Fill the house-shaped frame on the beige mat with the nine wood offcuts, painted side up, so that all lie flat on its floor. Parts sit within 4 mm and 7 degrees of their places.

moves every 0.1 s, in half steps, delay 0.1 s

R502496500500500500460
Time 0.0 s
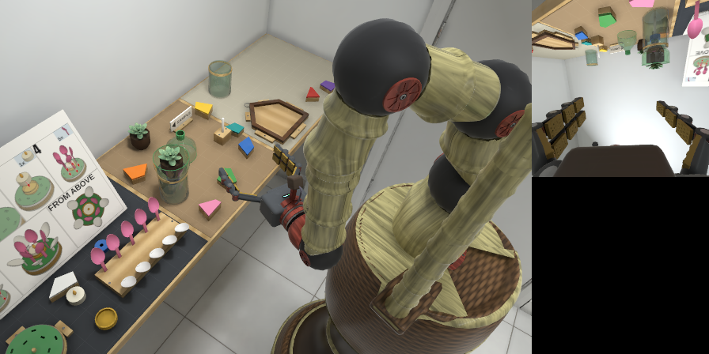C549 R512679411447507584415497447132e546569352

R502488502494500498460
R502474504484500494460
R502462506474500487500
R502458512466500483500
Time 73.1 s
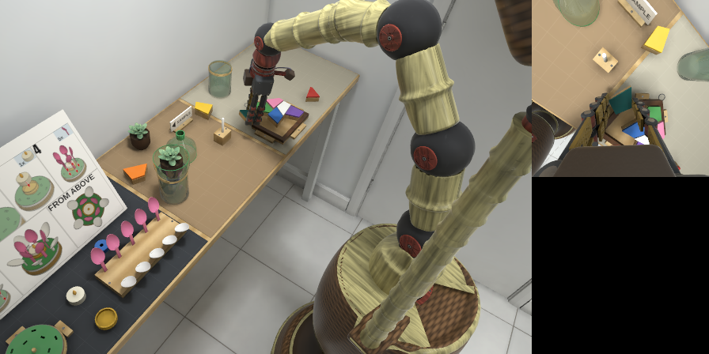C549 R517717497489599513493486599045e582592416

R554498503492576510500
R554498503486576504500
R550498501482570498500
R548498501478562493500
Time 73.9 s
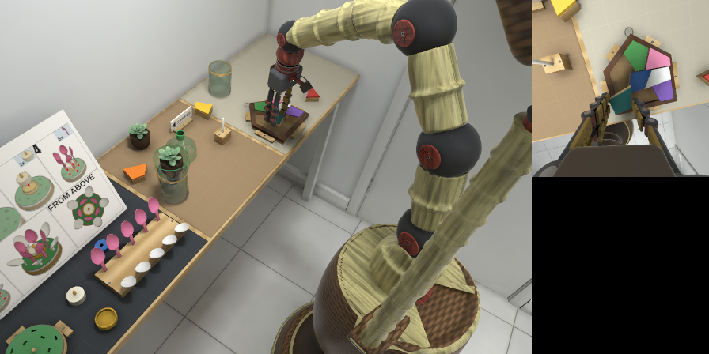C549 R538719498500600500578500562045e586593421

R520512499498516498500
hold
hold
hold
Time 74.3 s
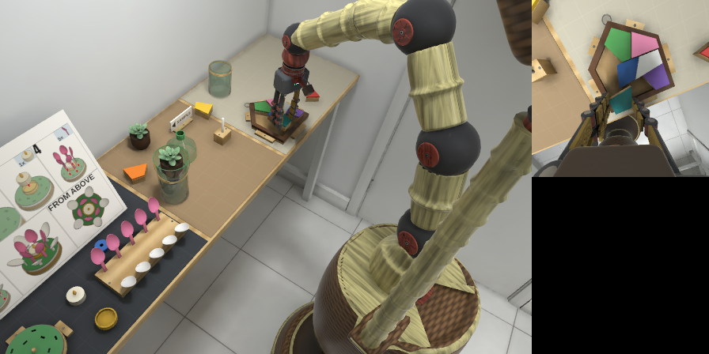C549 R541721498501600499582499557045e586593422

hold
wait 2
R500498498
Re494494508
hold
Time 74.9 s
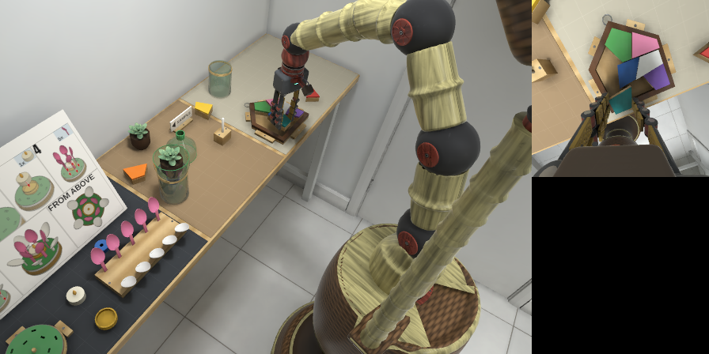C549 R541721498501600499582499557045e586593422

hold
R502496498
hold
R502498498502502502500
R500502498
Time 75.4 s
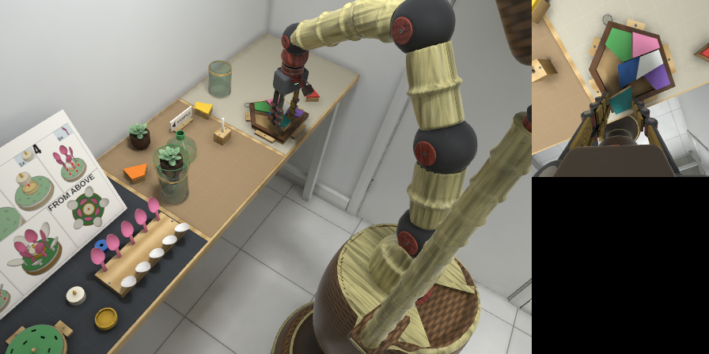C549 R541721498501600500582499557045e586592422

R502506498502502502500
R500510500
R500512500500500502500
R498512502
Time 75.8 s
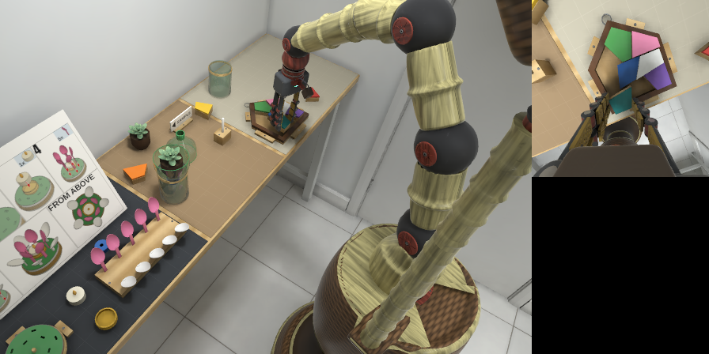C549 R540723498500600500583500556045e586593423

R498510502
R500510500
R500512496
R500514490
